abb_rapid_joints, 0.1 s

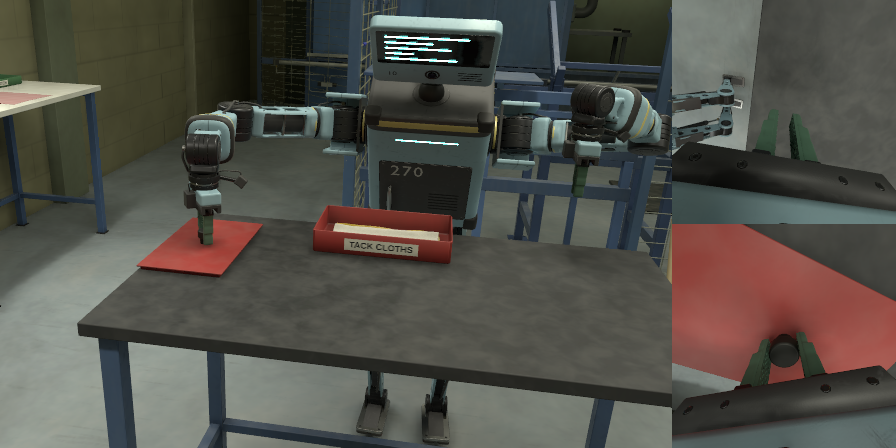R joints 131 56 -101 67 96 -89 -114, 593 -485 28, 0 -1 -100, 82 58 -1, 33. L joints 143 71 -85 116 -73 109 -42, 419 360 163, 0 0 -100, 100 0 0, 17. Torso joints 331. Base. Camera 1932 33 578, -93 -15 -34, -17 99 4
T_ROB_R: MoveAbsJ [131.3,56.0,-101.1,67.4,95.5,-88.9,-114.4], vmax, fine, tool0;
T_ROB_R: g_MoveTo 33.0;
T_ROB_L: MoveAbsJ [143.0,70.6,-85.2,115.7,-72.6,108.7,-41.7], vmax, fine, tool0;
T_ROB_L: g_MoveTo 16.5;
Set_torso [330.8];
Set_base [0.0,0.0,0.0];

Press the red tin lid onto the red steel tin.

T_ROB_R: MoveAbsJ [132.6,55.9,-100.4,67.5,95.5,-90.7,-114.3], vmax, fine, tool0;
T_ROB_R: g_MoveTo 16.5;
T_ROB_L: MoveAbsJ [143.0,70.7,-85.2,115.7,-72.6,108.7,-41.7], vmax, fine, tool0;
